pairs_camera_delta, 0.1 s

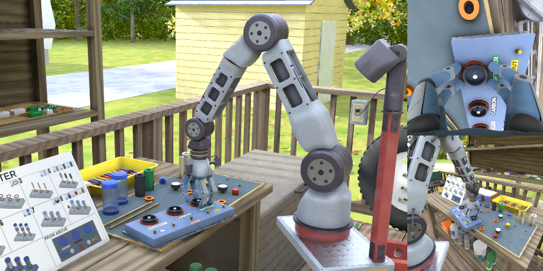R -17 218 1659, -2 97 24, 66 19 -73, 50, tips 18 -33 146, 18 33 147, -18 33 146, -18 -33 146. Base. Camera 670, 1 -97 -24

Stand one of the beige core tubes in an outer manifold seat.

position x=-1 y=-10 z=+2 rotation rx=+0.0 ry=+0.5 rz=+0.1 grip=-3 thumb thumb_x=+0 thumb_y=+3 thumb_z=+0 index index_x=+0 index_y=-3 index_z=+0 middle middle_x=+0 middle_y=-3 middle_z=+0 ring ring_x=+0 ring_y=+3 ring_z=+0 | base forward=+0 left=+0 turn_left=+0.0
